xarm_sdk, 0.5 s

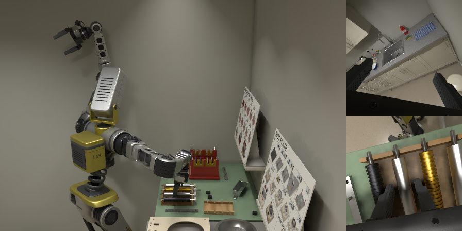R 215 -348 899, -18 19 -97, 72 70 0, 37. L -21 277 1624, -78 47 -42, 59 31 -75, 110. Base. Camera -906 -1544 1806, 65 70 -29, 73 -68 -1
right.set_servo_cartesian([214.7, -347.6, 898.6, 179.8, -14.9, 134.2])
right.set_gripper_position(283)
left.set_servo_cartesian([-20.9, 276.8, 1624.4, -119.3, -31.1, 75.3])
left.set_gripper_position(850)
base.move(0.0, 0.0, 0.0)

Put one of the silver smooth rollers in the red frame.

right.set_servo_cartesian([213.4, -346.3, 892.8, 179.7, -14.8, 134.1])
right.set_gripper_position(0)
base.move(-0.1, 0.0, 0.0)
